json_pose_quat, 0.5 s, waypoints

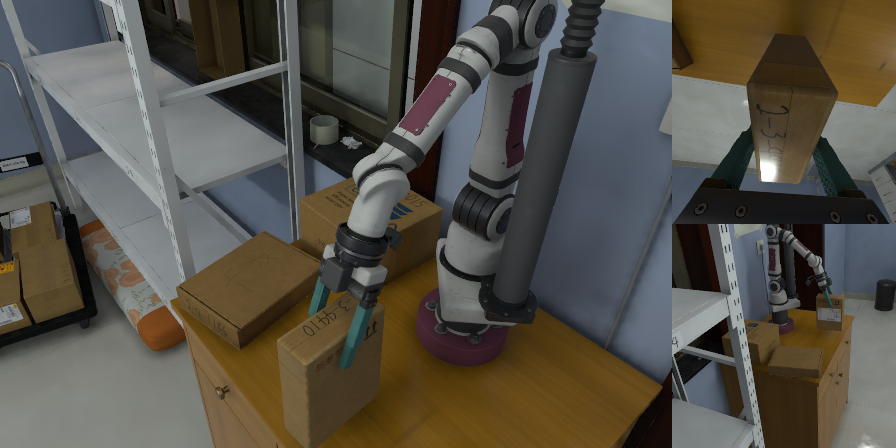R 228 238 210, 24 28 -93, -76 65 0, 59. Camera 169 717 768, 8 -80 -59, -99 -10 0
{"arm": {"position": [0.228, 0.238, 0.210], "rotation": [0.172, -0.411, 0.891, 0.080], "gripper": 0.059}}

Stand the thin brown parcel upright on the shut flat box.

{"arm": {"position": [0.278, 0.165, 0.250], "rotation": [0.173, -0.423, 0.886, 0.083], "gripper": 0.057}}
